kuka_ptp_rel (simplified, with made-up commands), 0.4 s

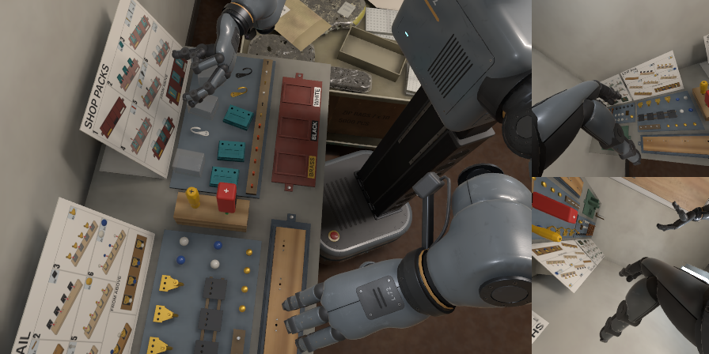R joints 14 70 -35 127 -15 -13 4, 579 -137 413, 97 1 -26, 3 99 13, 96, tips 17 -13 122, 29 106 123, 6 107 125, -13 41 67. L joints 21 87 13 124 84 -90 39, 501 347 558, 0 0 -100, -100 0 0, 96, tips 17 13 122, 29 -106 123, 6 -107 125, -18 -107 121. Torso joints 813. Base. Camera 628 347 1097, -17 -32 -93, -94 34 6

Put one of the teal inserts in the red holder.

R: PTP_REL {A1 -7.95, A2 0.12, A3 -2.13, A4 2.92, A5 16.65, A6 -19.99, A7 26.47}
L: PTP_REL {A1 -0.10, A2 -0.05, A3 0.02, A4 0.03, A5 -0.07, A6 0.04, A7 -0.01}
